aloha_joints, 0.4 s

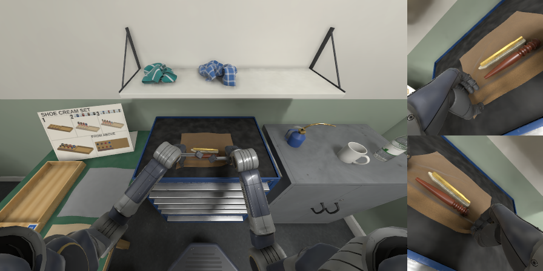R joints -25 12 11 109 -11 -82 12, 487 -116 979, 5 0 -100, 100 0 5, 0, tips 13 49 120, 17 55 125, 3 52 124, -13 49 122, -28 51 109. L joints 33 29 -64 106 5 -87 37, 491 103 980, 0 0 -100, -100 0 0, 30, tips 15 -24 124, 21 -69 125, 4 -70 125, -13 -70 122, -27 -72 109. Torso joints 687. Base. Head 0 46. Camera 114 1 1549, 70 0 -72, 0 -100 0
[0.575, 0.509, -1.123, 1.842, 0.093, -1.517, 0.651, 0.31, 0.015, -0.024, 0.124, 0.021, -0.069, 0.125, 0.004, -0.070, 0.125, -0.013, -0.070, 0.122, -0.027, -0.072, 0.109, -0.435, 0.216, 0.185, 1.897, -0.195, -1.426, 0.201, 0.00, 0.013, 0.049, 0.120, 0.017, 0.055, 0.125, 0.003, 0.052, 0.124, -0.013, 0.049, 0.122, -0.028, 0.051, 0.109, 0.687, 0.000, 0.000, 0.000, 0.002, 0.798]

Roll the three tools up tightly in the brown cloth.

[0.580, 0.497, -1.129, 1.832, 0.084, -1.499, 0.648, 0.32, 0.015, -0.024, 0.124, 0.022, -0.070, 0.126, 0.003, -0.069, 0.126, -0.013, -0.069, 0.121, -0.027, -0.072, 0.109, -0.435, 0.217, 0.185, 1.896, -0.195, -1.425, 0.201, 0.00, 0.019, 0.071, 0.108, 0.020, 0.036, 0.117, 0.004, 0.046, 0.121, -0.013, 0.049, 0.122, -0.028, 0.051, 0.109, 0.687, 0.000, 0.000, 0.000, 0.003, 0.797]
